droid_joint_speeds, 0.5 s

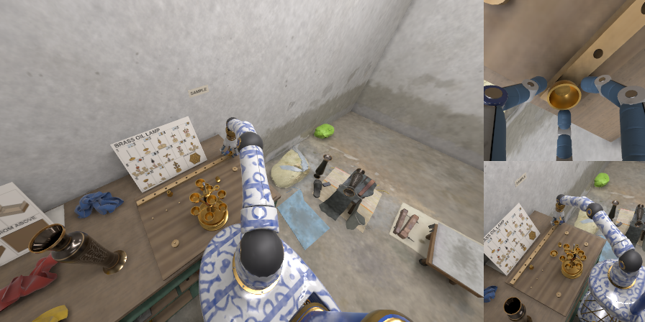R joints 36 75 21 45 -16 55 -36, 661 -290 49, 17 4 -99, 96 22 17, 47, tips 0 -32 146, 27 15 146, -27 16 146. Torso joints 583. Base. Camera 3 104 825, 53 -40 -75, -60 -80 0

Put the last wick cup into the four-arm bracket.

[0.00, 0.00, 0.00, 0.00, 0.00, 0.00, 0.00, 0.77, 0.000, 0.014, 0.000, -0.007, -0.006, 0.000, 0.011, -0.006, 0.000, 0.000, 0.000, 0.000, 0.000]
